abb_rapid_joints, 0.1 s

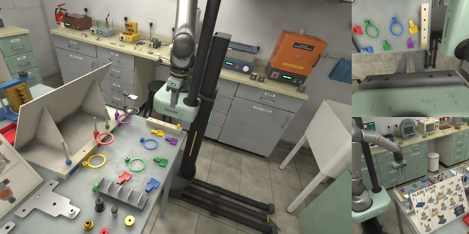R joints -57 9 47 124 -9 49 110, -32 373 203, 0 1 -100, 0 -100 -1, 18. Torso joints 569. Base. Camera -189 986 591, 18 -79 -58, -94 -32 14
MoveAbsJ [-57.3,9.2,47.1,124.2,-9.2,49.5,110.0], vmax, fine, tool0;
g_MoveTo 18.2;
Set_torso [568.8];
Set_base [0.0,0.0,0.0];

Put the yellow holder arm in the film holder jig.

MoveAbsJ [-56.9,4.0,48.9,131.8,-4.2,45.6,108.6], vmax, fine, tool0;
Set_base [-0.2,-0.1,0.0];
